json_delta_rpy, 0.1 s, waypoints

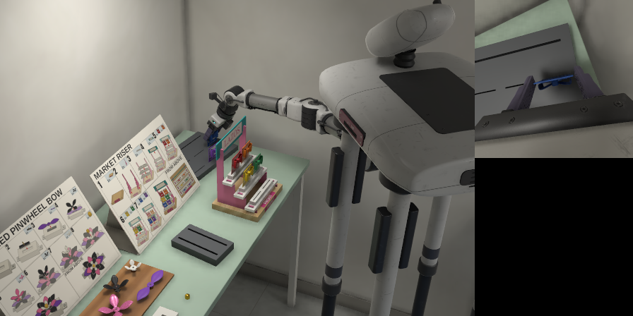R 971 323 850, 36 32 -87, 66 -75 0, 68. Base. Camera -1135 778 2113, 81 -22 -54, -26 -97 0

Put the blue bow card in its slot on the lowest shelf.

{"arm": {"position": {"x": -0.4, "y": 0.2, "z": 0.0}, "rotation": {"roll": 0.0, "pitch": -0.1, "yaw": -0.1}, "grip": 0.33}, "base": {"forward": 0.1, "left": 0.1, "turn_left": 0.0}}
